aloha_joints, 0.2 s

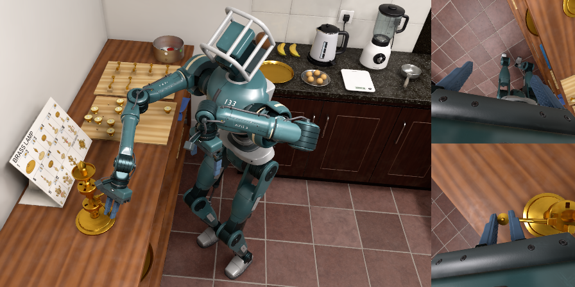R joints 89 3 -104 55 -103 55 44, 659 18 167, 48 14 -87, 26 -96 -1, 21. L joints 148 47 -119 105 129 -97 50, 382 228 443, 0 0 -100, 0 -100 0, 110. Torso joints 423. Base. Camera 992 944 1407, -49 -54 -68, -76 64 4
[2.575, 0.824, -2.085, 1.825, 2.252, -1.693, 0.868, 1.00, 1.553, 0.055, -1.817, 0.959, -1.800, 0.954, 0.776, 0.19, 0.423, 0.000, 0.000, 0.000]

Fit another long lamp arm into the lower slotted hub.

[2.576, 0.825, -2.085, 1.826, 2.252, -1.693, 0.868, 1.00, 1.539, 0.073, -1.804, 0.909, -1.769, 0.949, 0.684, 0.00, 0.423, 0.000, 0.000, 0.000]
